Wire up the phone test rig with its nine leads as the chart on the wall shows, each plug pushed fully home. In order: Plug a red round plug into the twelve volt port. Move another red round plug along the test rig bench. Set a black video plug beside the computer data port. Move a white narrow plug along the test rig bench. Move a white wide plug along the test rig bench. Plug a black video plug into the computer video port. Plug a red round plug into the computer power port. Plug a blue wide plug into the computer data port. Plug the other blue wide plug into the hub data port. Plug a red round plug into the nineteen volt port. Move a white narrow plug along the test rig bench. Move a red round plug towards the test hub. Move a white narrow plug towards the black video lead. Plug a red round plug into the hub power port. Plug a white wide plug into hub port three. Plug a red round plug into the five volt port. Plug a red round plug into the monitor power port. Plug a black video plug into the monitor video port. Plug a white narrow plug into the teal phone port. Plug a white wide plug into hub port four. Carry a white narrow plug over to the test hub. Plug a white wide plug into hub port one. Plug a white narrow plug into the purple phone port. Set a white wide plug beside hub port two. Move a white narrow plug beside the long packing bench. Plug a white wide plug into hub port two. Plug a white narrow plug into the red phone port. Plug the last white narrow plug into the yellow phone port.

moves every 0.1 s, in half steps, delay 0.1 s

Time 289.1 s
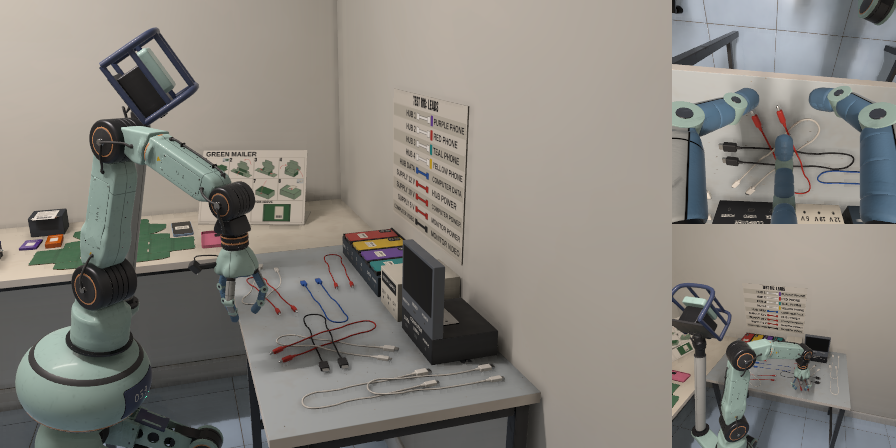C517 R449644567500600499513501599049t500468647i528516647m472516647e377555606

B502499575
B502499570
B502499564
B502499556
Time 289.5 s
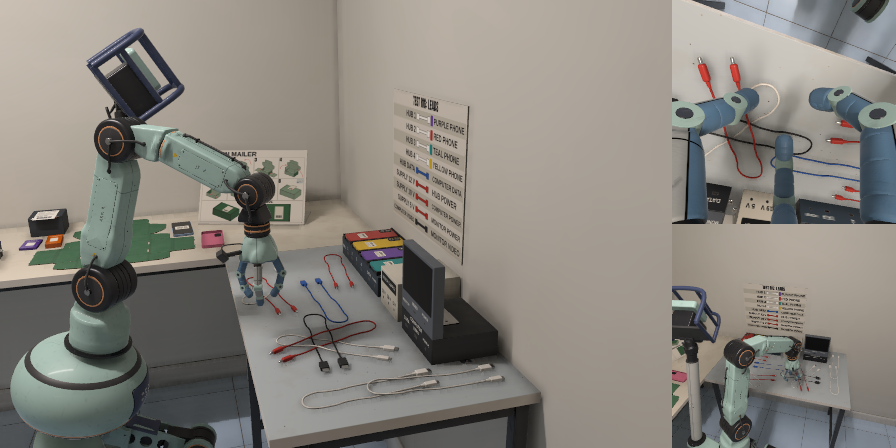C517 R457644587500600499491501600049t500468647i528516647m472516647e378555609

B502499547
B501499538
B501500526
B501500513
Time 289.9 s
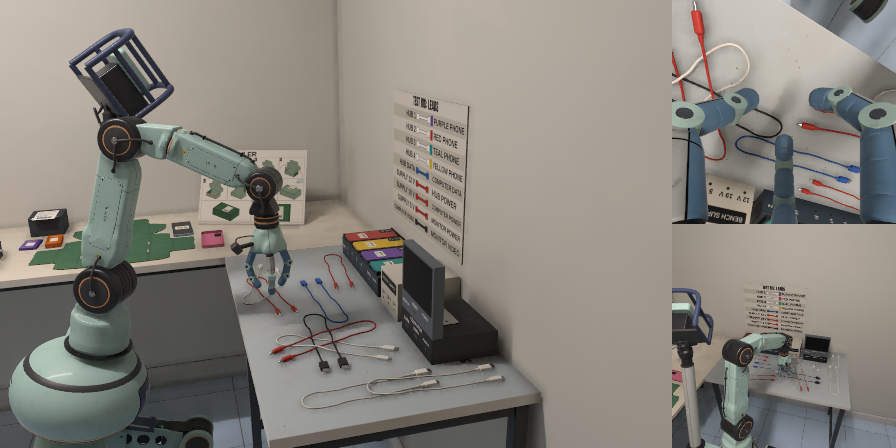C517 R460644599500600499478501598049t500468647i528516647m472516647e378555611

hold
hold
hold
hold
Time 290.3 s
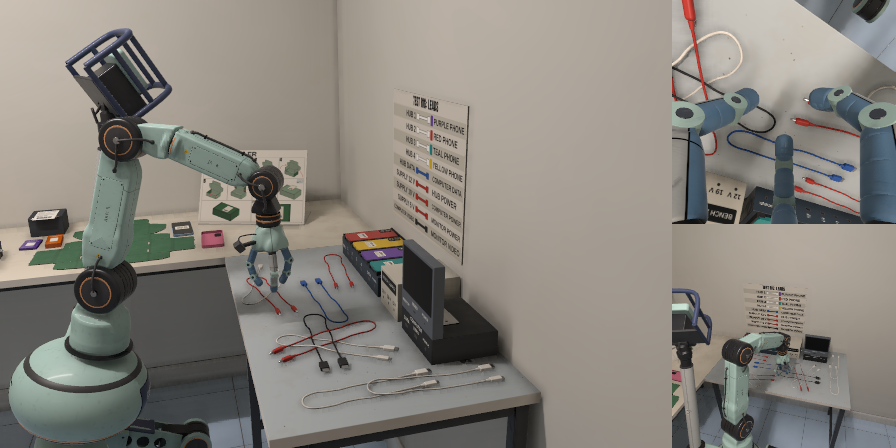C517 R460644601500600499477500597049t500468647i528516647m472516647e379555611

hold
R510504514502514501500t500496494i500500486m500500486
R517506532502530501500t500500489
R527510549504552501500t500501488i500500489m500500489
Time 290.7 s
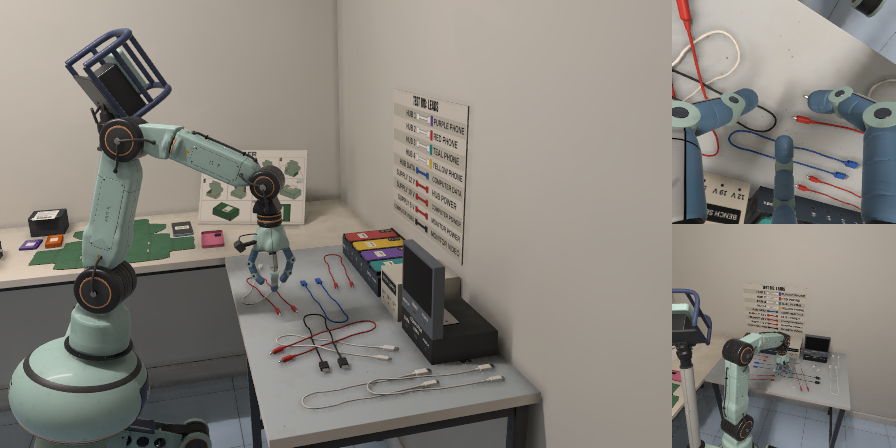C517 R462644604499600500487500599046t500466641i526515637m474515637e381556611

R534512559506568499500t500506492i495497496m505497496
R536514560507578497500i492495499m508495499
R534514556507580497500t500504498i495497499m505497499
R529512553508580496500t500506500i496498500m504498500
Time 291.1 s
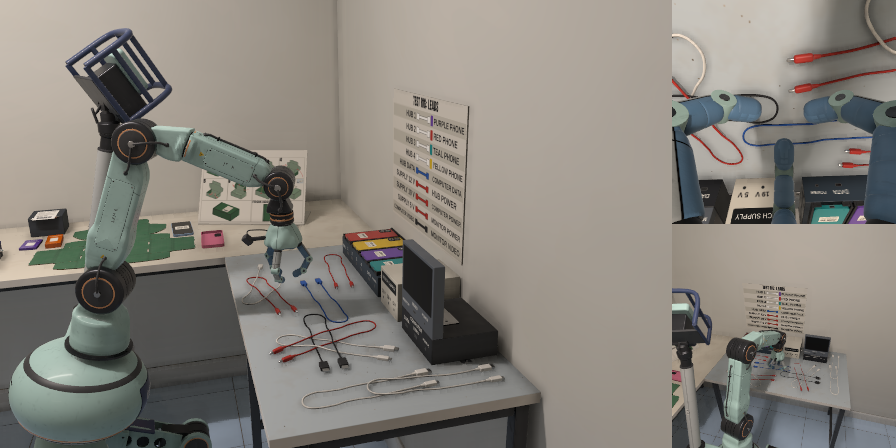C517 R470647616502600504542496591034t500472633i520512633m480512633e387558612

R529512553508582496500t500501501i499499500m501499500
R527512551506582495500t500501498i493496497m507496497
R528512550505582493500t500503499i499499500m501499500
R527510549505582493500t500505498i495497498m505497498
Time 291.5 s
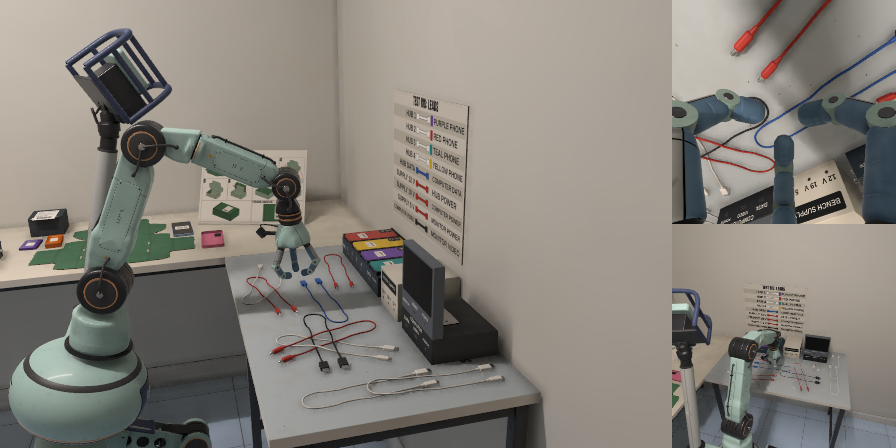C517 R476650628509600505586490550025t500476632i516509631m484509631e390559613

R526510550505582493500t500503501i502501501m498501501
R527510551502584494500
R527512551500584493500
R529512553499582492500
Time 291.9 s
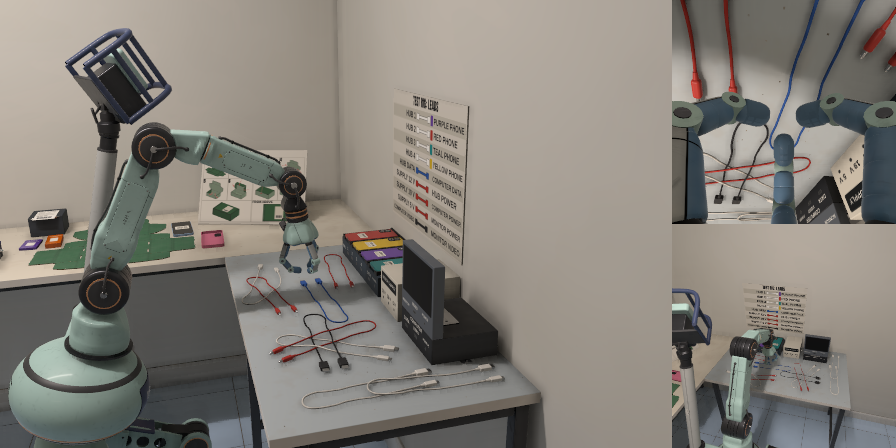C517 R482652638515599498598485491025t500479633i518510632m482510632e395561617

R529512553499582492500
R531512556497582493500
R533512558497580493500
R535514562496578495500
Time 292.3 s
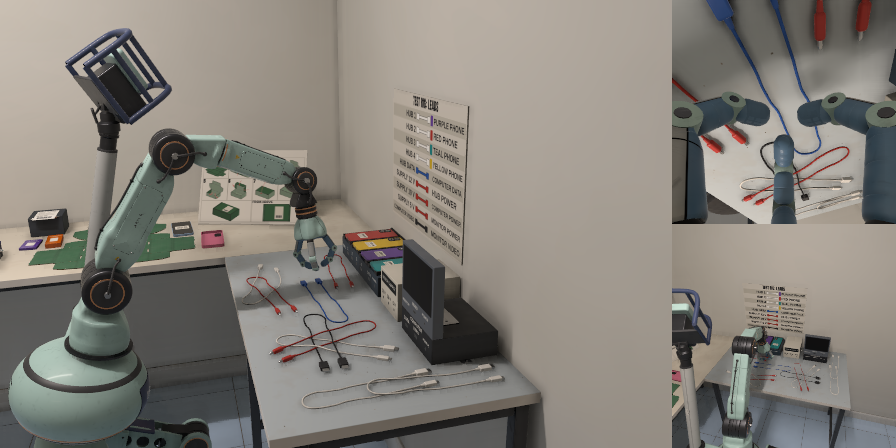C517 R489654650515598487575480437026t500479633i518510632m482510632e404568624

R535514562496572495500
R530514551495556497500
R520510534497536498500
R510504517498518499500
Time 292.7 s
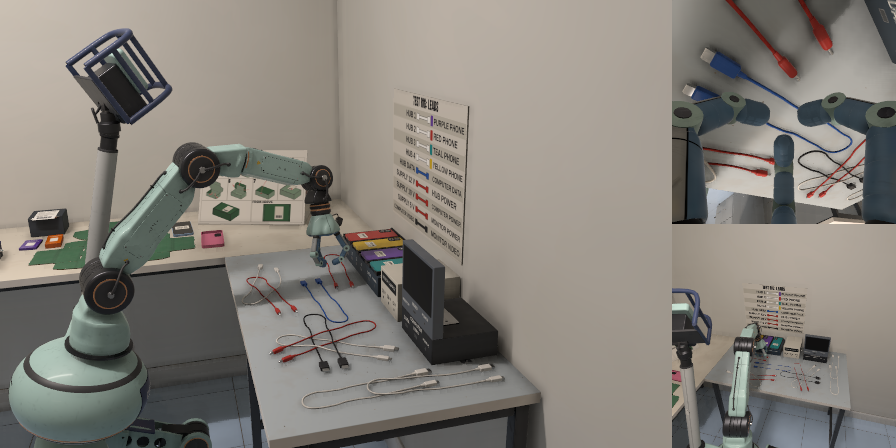C517 R495657661510597478542476412026t500479633i518510632m482510632e415578633

hold
R500500500
hold
Rt500507502
Rt500509505
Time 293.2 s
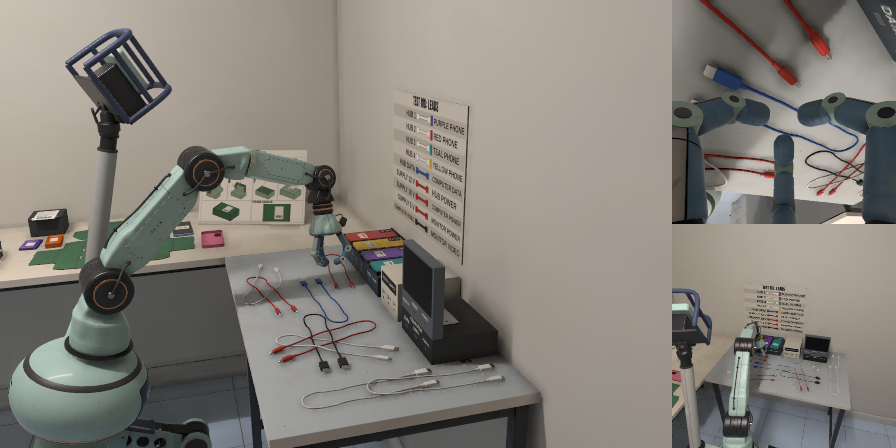C517 R496657661510597478540476411025t500480633i518510632m482510632e416579634

Rt500515498
Rt500520489
Rt500520488
Rt500518486
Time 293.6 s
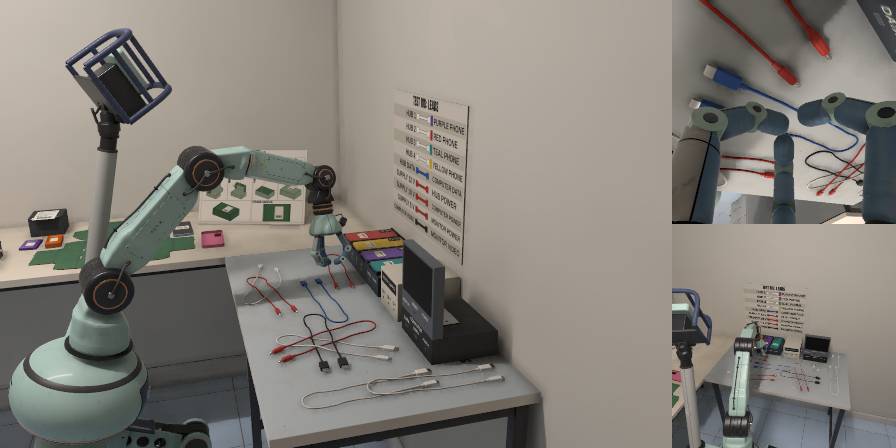C517 R496657661510597478540476411013t500503627i518510632m482510632e415579634

Rt500516484
Rt500515483
Rt500513484
Rt500510488
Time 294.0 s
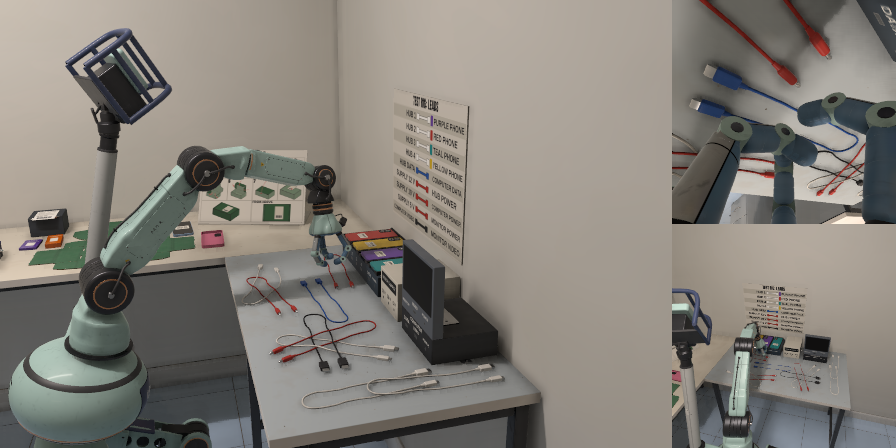C517 R496657661510597478540476411027t500522607i518510632m482510632e415579634

hold
Rt500502497
Rt500501500
R500502500
R503512502t500500501
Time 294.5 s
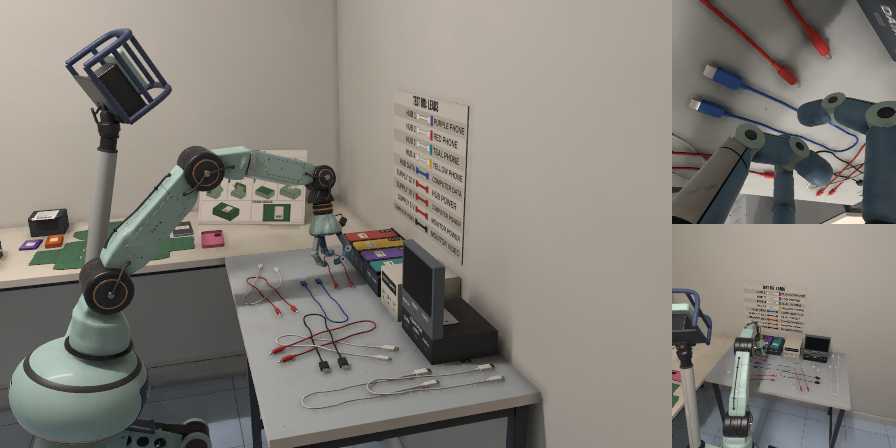C517 R496657661510597478540476411030t500528600i518510632m482510632e415579634

R509528504t500500502
R515546506
R517556507501502498500
R511548505
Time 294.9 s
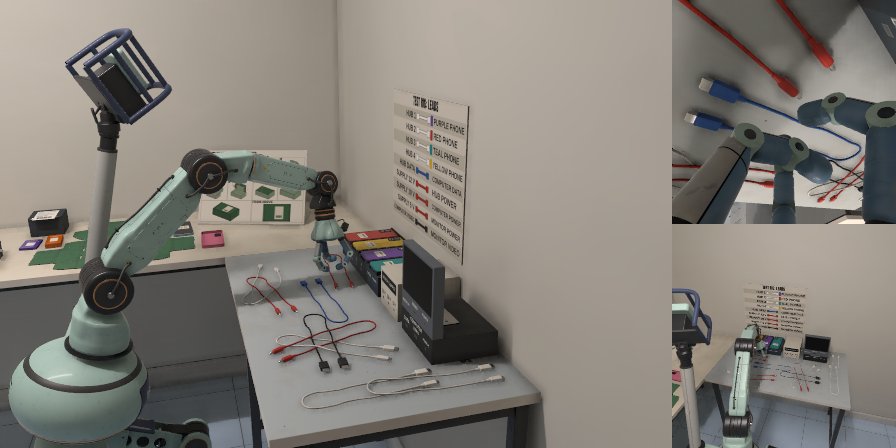C517 R498664662510597478540476411030t500528603i518510632m482510632e419583636

R505532503t500500498
R500516500
R500506500
hold
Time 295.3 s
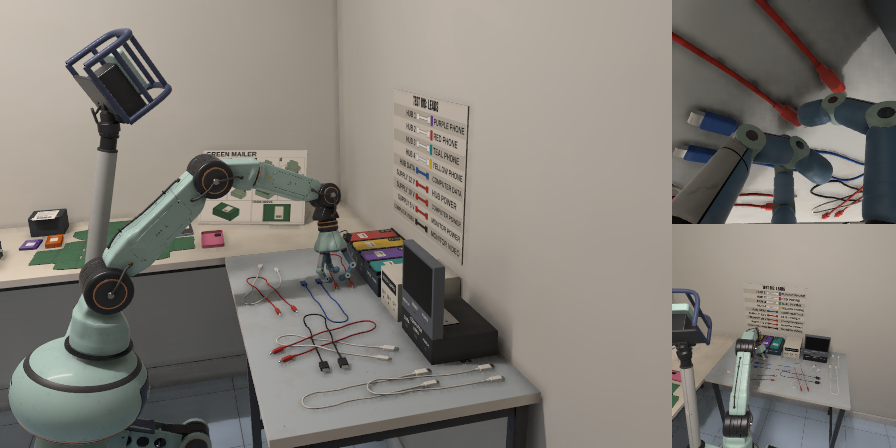C517 R499670663510597478539476411031t500528601i518510632m482510632e420585637

Rt500500501
hold
Rt500500501
Rt500500501
hold
Rt500500499
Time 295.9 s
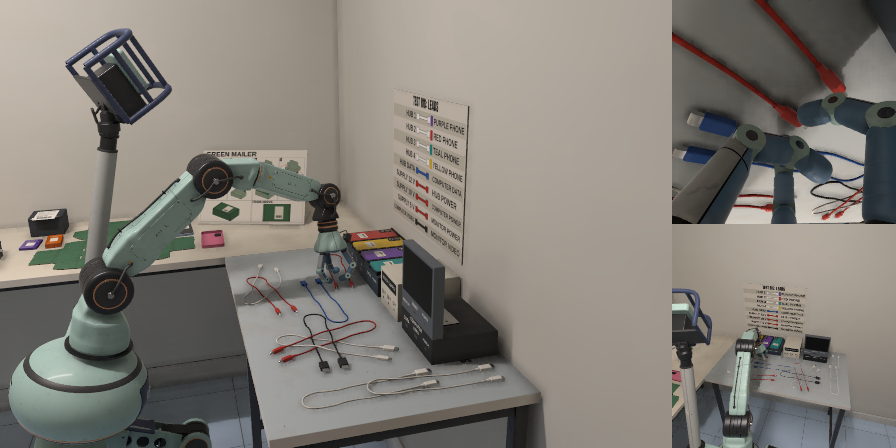C517 R499670663510597478539476411031t500528601i518510632m482510632e420585637

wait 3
Rt500500501
hold
Rt500500501
hold
hold
R502500501500494500500t500500499
R500500503500488500500
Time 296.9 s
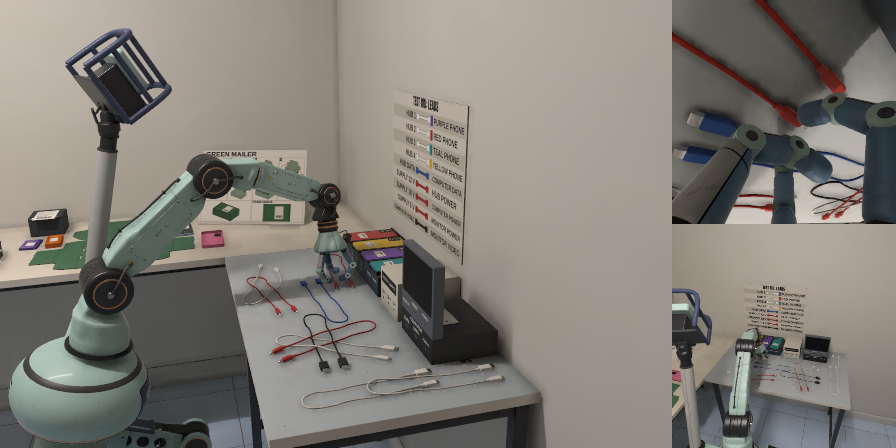C517 R499670663510597478539476411031t500528602i518510632m482510632e420585637

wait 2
Rt500500501
hold
R500502500
R500506500
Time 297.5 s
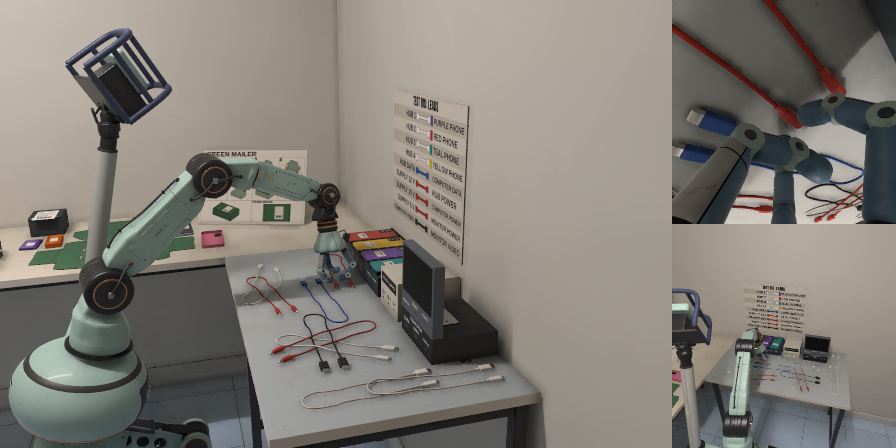C517 R499670663511597479543476413031t500528602i518510632m482510632e420584636

R501510498499498502500
R501510498t500500499
R500510500
R500508500
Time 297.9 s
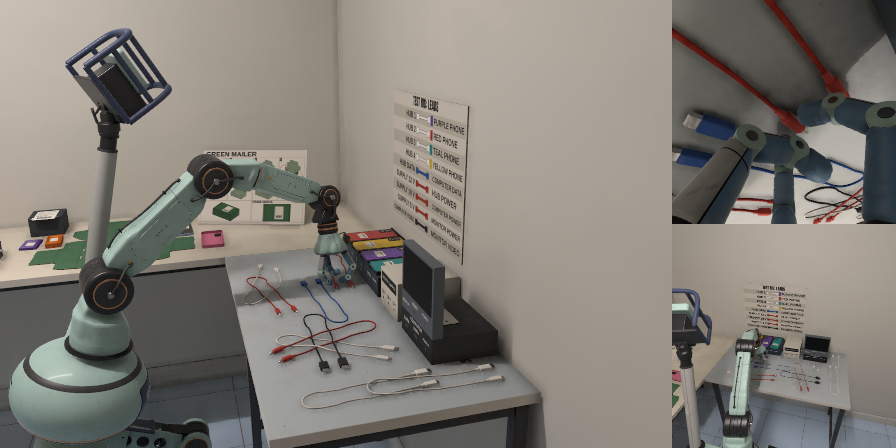C517 R499672663511597478544476414031t500528602i518510632m482510632e421585637

R500508500
R500508500t500500501
R500508500
R500506500
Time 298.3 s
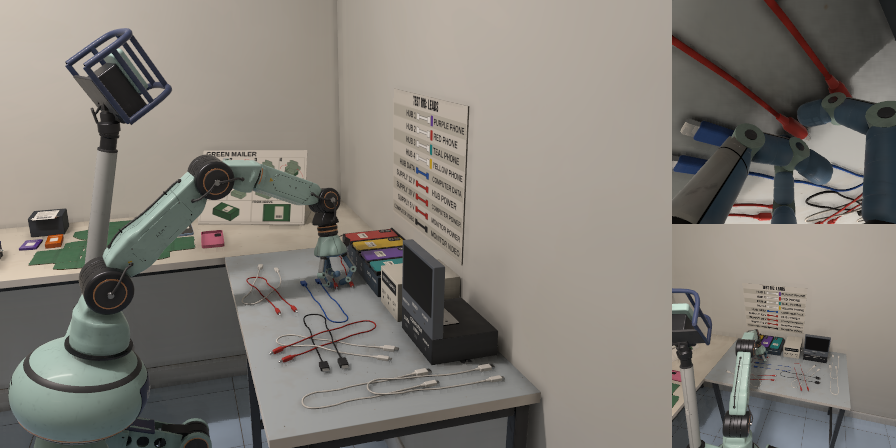C517 R499674663511597478544476414031t500528602i518510632m482510632e421586637

R500500500
hold
Rt500500499
hold
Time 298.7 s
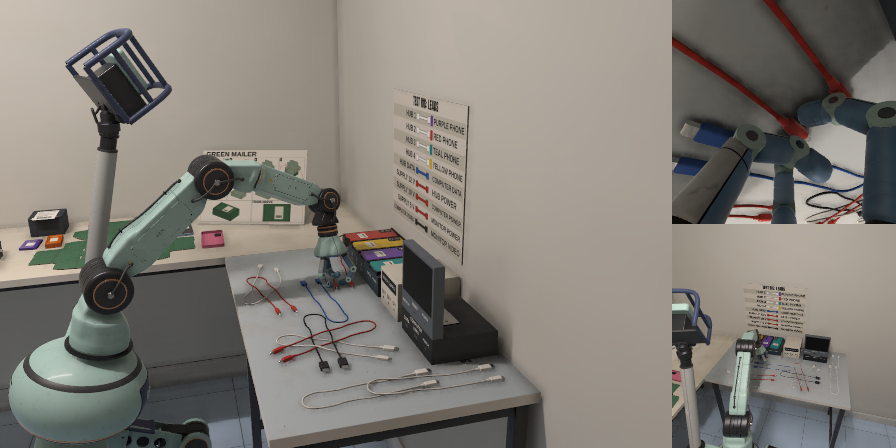C517 R499674663511597478544476414031t500528601i518510632m482510632e421586637

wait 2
R498500499502502501500t500500501
hold
R498502499
hold
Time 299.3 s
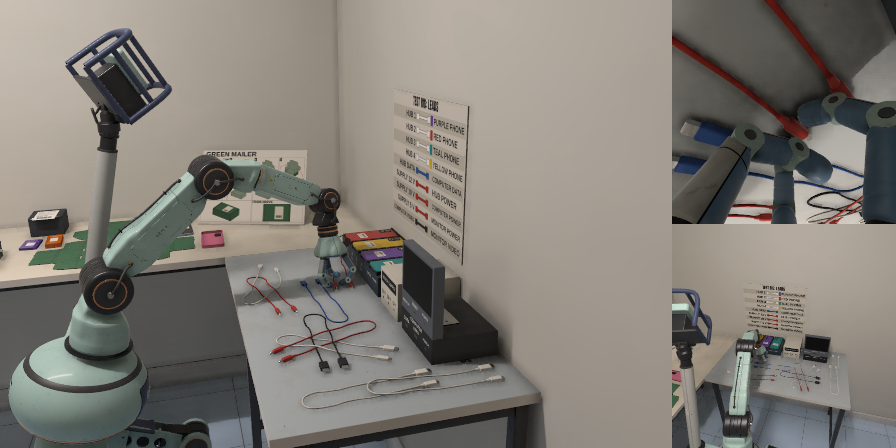C517 R499674663510597479544476413031t500528602i518510632m482510632e421585637

hold
R500500500t500500499
hold
hold
R500502500
R500504500t500500501
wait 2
R500502500500500500500
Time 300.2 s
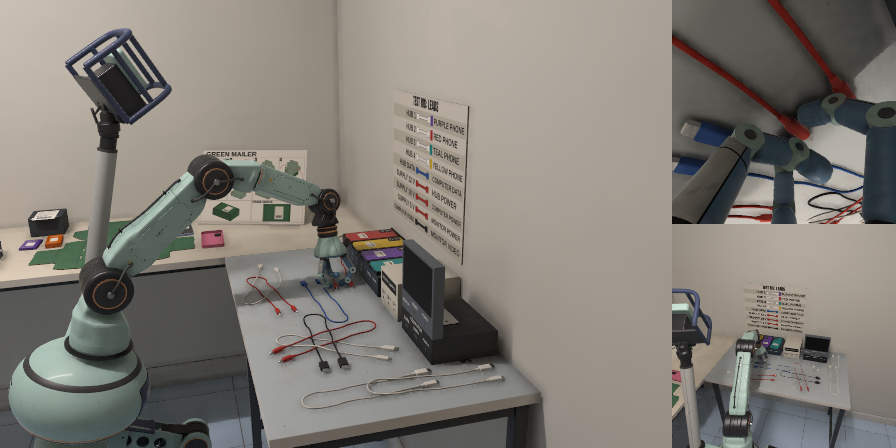C517 R499674663510597479544476413031t500528602i518511632m482510632e421585637

hold
Rt500500499
hold
hold
R500504500
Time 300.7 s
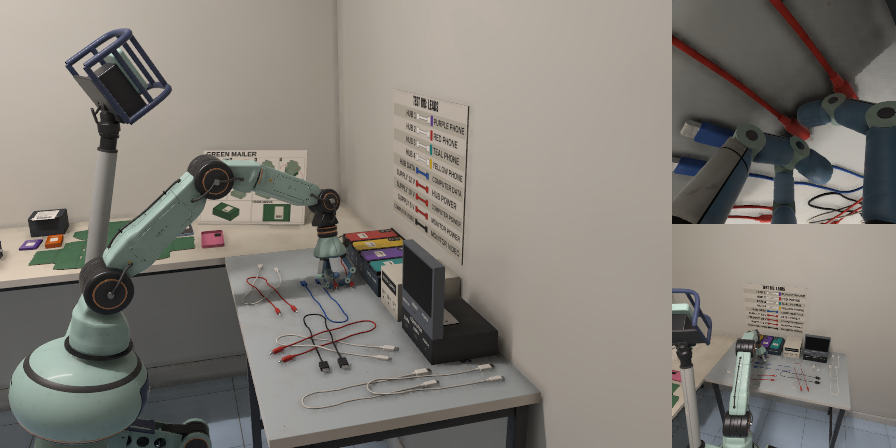C517 R499675663511597479544476413030t500528601i518510632m482510632e421585637

R500506500t500500501
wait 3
R500506500
R500508500
hold
